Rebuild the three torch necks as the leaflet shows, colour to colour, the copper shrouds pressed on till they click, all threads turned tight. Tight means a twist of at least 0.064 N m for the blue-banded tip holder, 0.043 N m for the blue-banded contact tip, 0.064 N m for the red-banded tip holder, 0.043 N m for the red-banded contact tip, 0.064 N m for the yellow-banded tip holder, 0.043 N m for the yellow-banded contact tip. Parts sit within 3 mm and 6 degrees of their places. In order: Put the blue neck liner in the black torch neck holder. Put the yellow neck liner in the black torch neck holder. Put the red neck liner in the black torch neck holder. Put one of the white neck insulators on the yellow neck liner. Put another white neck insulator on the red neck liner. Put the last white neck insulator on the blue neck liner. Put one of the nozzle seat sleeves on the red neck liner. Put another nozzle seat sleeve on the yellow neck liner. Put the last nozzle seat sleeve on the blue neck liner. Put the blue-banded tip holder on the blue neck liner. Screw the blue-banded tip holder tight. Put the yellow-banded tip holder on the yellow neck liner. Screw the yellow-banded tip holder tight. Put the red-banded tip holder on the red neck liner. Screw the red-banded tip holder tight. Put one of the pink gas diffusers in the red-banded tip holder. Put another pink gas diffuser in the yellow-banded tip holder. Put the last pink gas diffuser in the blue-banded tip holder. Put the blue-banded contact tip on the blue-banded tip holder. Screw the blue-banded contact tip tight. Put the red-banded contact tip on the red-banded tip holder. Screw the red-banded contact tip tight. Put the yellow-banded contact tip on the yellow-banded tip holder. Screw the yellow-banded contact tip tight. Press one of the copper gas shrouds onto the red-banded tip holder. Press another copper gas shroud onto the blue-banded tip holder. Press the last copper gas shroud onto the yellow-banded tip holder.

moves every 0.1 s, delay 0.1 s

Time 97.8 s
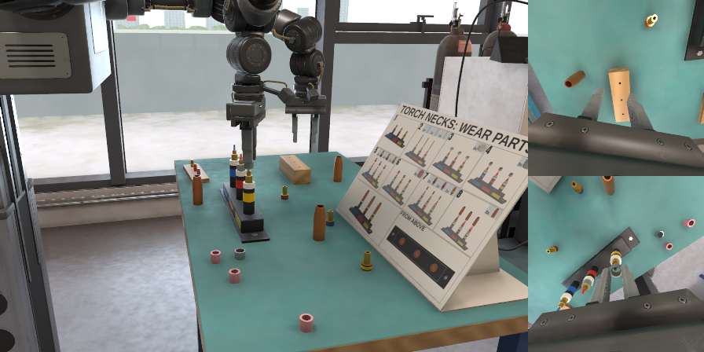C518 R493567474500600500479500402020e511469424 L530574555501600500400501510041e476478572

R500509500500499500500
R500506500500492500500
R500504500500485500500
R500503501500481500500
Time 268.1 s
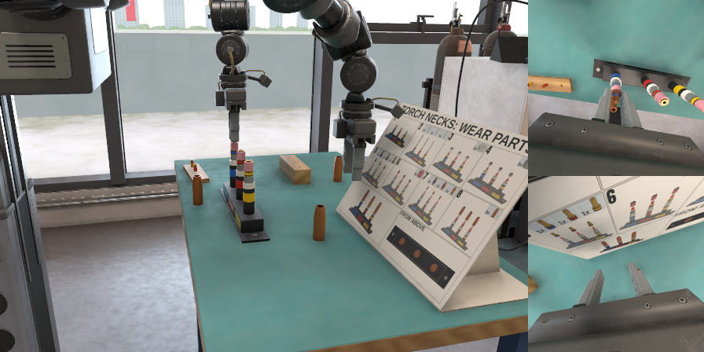C518 R549574477500600500515500401046e510476437 L482564518500600500521500402018e474449560

L499500500500458500500
L499499500500446500500
L500500500500443500500e501505505
L500500499500442500500
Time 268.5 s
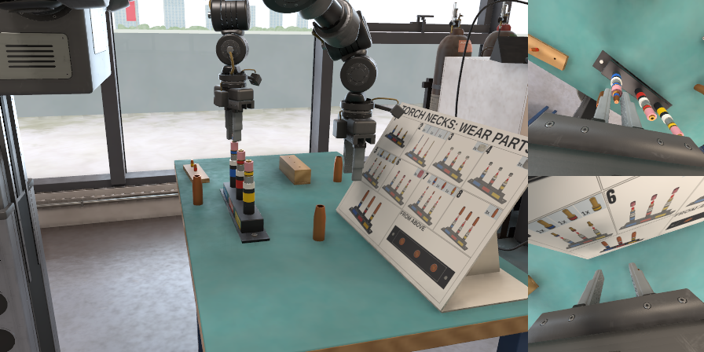C518 R549574477500600500515500401046e510476437 L482564518500600500576500435018e475452562

L500500500500442500500
L499500500500443500500
L500500500500443500500e500505504
L499500500500443500500
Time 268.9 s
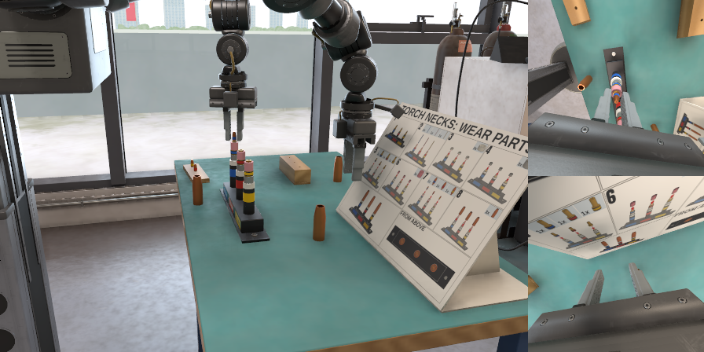C518 R549574477500600500515500401046e510476437 L482564518499600500600501507018e475455565

L500499500500443499500
L499499500500442500500
L500500500500443500500
L500500500500443500500e501506503
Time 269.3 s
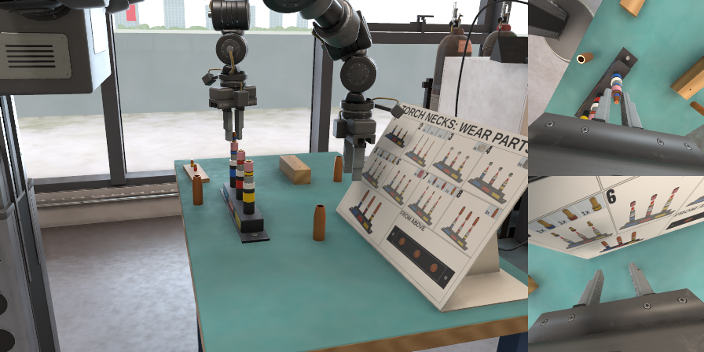C518 R549574477500600500515500401046e510476437 L482564518500600500565500576018e475457567

L500500500500443500500
L500500499500442500500
L499500499500446500500e500505503
L500499500500465500500
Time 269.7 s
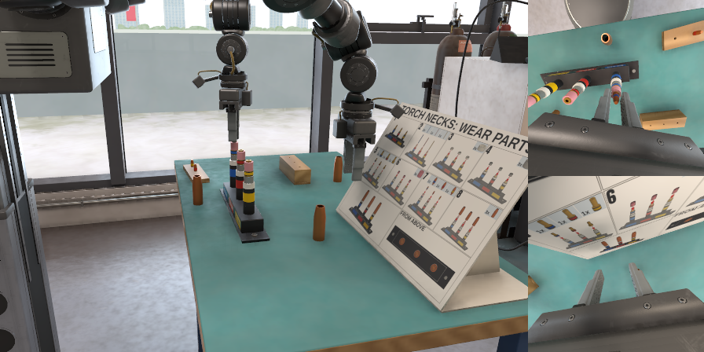C518 R549574477500600500515500401046e510476437 L482564518500600500494500600018e475460568

L500499500500485500500
L500500500
hold
hold
L500500500500500500489
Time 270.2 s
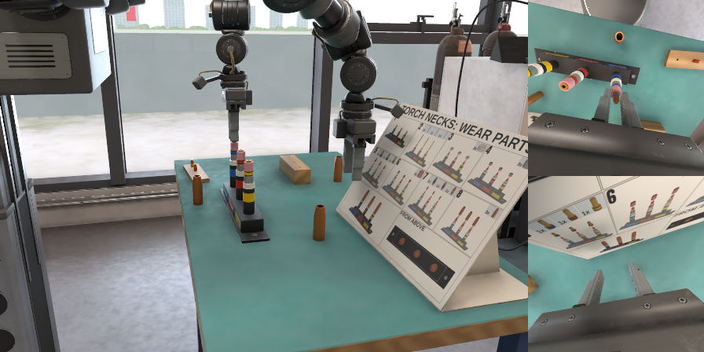C518 R549574477500600500515500401046e510476437 L482564518500600500481500598018e475460568

hold
hold
hold
hold
hold
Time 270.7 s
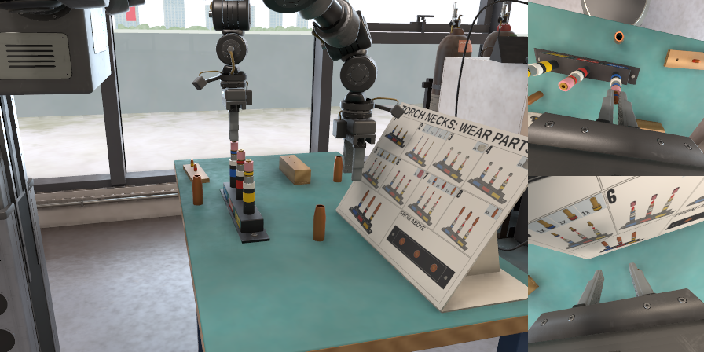C518 R549574477500600500515500401046e510476437 L482564518500600500481500598009e475460568

L500500500500512500497
L500500500500533500500
L500500500500550500500
L500500499500556500500e500492494
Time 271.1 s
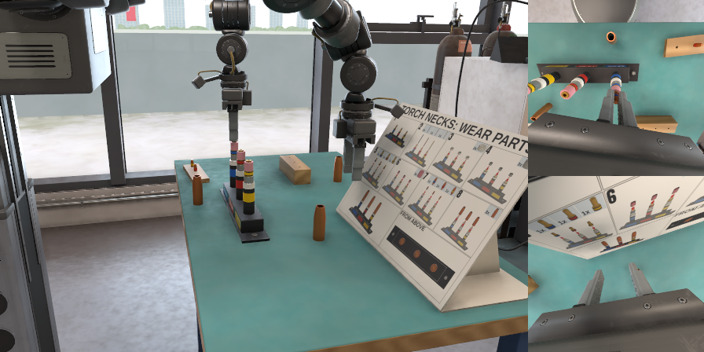C518 R549574477500600500515500401046e510476437 L482564518500600500518500598009e475459568

L500500499500557500500
L500500499500558500500
L500500499500558500500
L499500499500558500500e500492494
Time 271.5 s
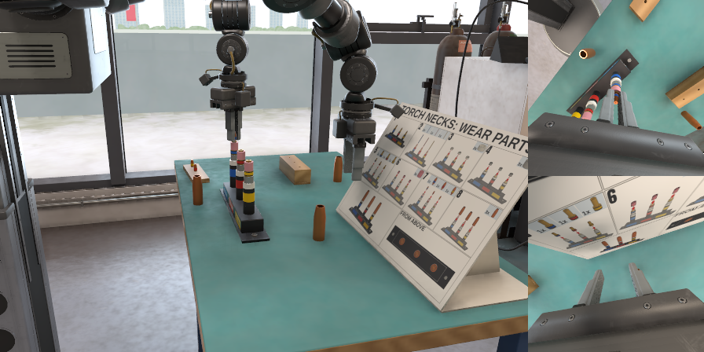C518 R549574477500600500515500401046e510476437 L482564518500600500582500557009e475456566

L499500499500558500500
L499499498500558500500
L499499498500557500500
L499499499500558500500e499492493
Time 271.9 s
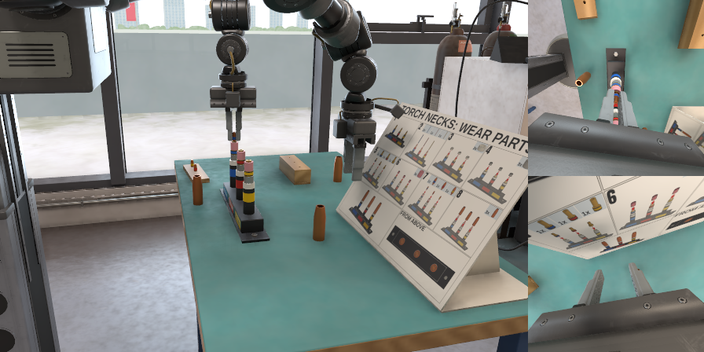C518 R549574477500600500515500401046e510476437 L482564518500600500598500483009e475454564

L498499499500558500500
L499499500500558500504
L499499500500558500500
L500500501500558500500e499491493
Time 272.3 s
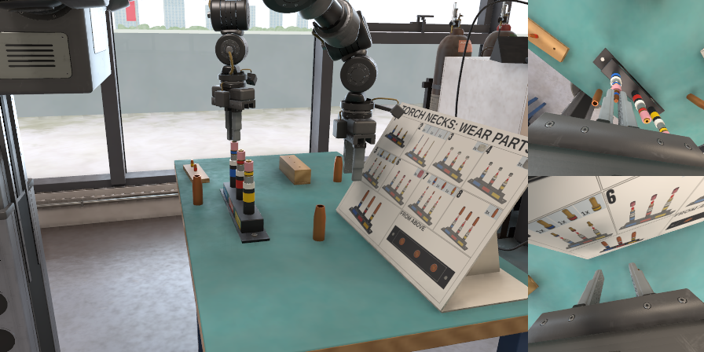C518 R549574477500600500515500401046e510476437 L482564518500600500557500418009e475451562

L500500500500546500500
L500500500501525500500
hold
hold
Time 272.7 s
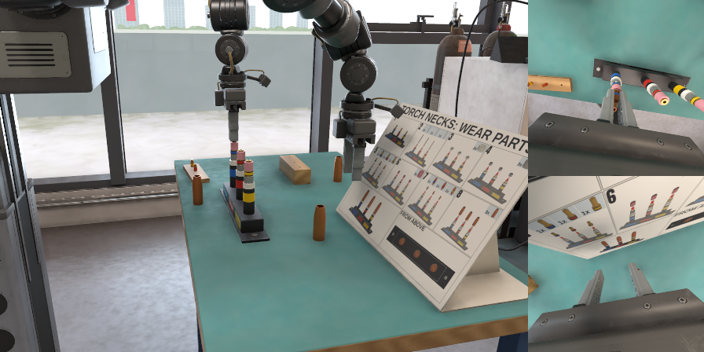C518 R549574477500600500515500401046e510476437 L482564518500600500519500402009e474449559

hold
L500499500500500500525
hold
hold
L500500500
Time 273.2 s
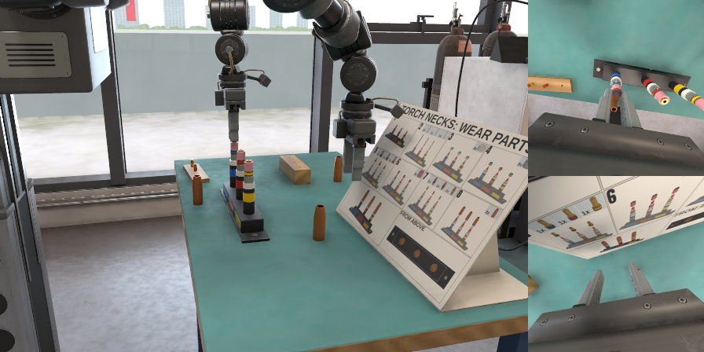C518 R549574477500600500515500401046e510476437 L482564518500600500519500402031e474449560

hold
hold
L500497500500497500500
L500491500500491500500
L499484500500487500500
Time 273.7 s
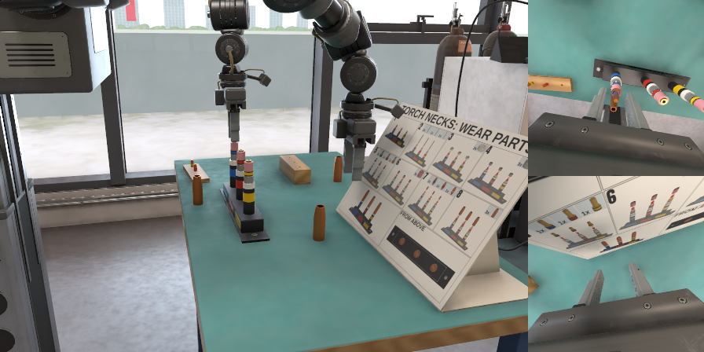C518 R549574477500600500515500401046e510476437 L482562518500600500524500403034e474448560

L498478501500486500500
L493478509500485500500
L486483521500485500500
L478493534499485500500e486498539
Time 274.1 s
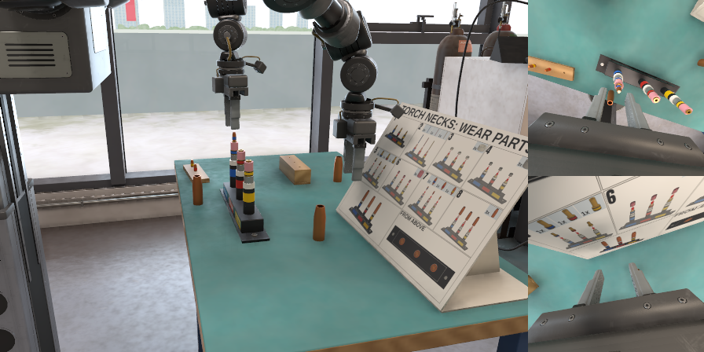C518 R549574477500600500515500401046e510476437 L479554521500600500543500409034e470442565

L472503544499485500500e485513552
L469512549500485500500e484528560
L469519549500486501500e482538560
L470525546500486501500e479542558
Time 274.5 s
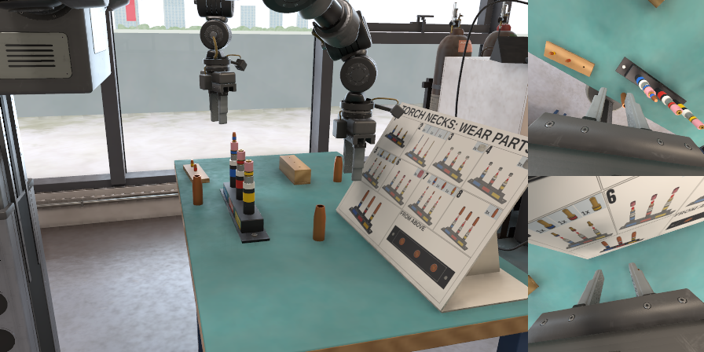C518 R549574477500600500515500401046e510476437 L468558539500600500560500420034e464450587

L471529544500485500500e475545554
L471533543501485500500e471545551
L473536541501486500500e467549546
L474540538501486500500e463550542
